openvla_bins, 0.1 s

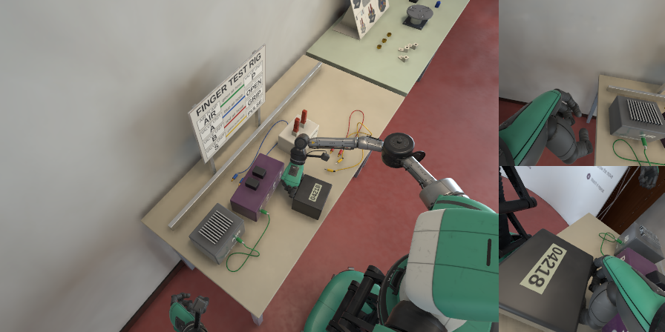R 196 103 1257, 17 59 79, -49 75 -45, 14, tips 14 27 106, 17 69 108, 6 43 74, -10 41 66, -21 39 59. L -157 379 885, 27 -10 96, 96 7 -26, 12, tips 17 -28 106, 18 -66 108, 7 -44 74, -10 -40 66, -21 -39 60. Base. Camera 1185, -5 -53 -85

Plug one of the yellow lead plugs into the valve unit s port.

130 129 126 128 128 128 37 128 128 128 128 128 128 128 128 128 128 128 128 128 128 128 128 128 128 128 128 128 32 128 128 128 128 128 128 128 128 128 128 128 128 128 128 128 128 128 128
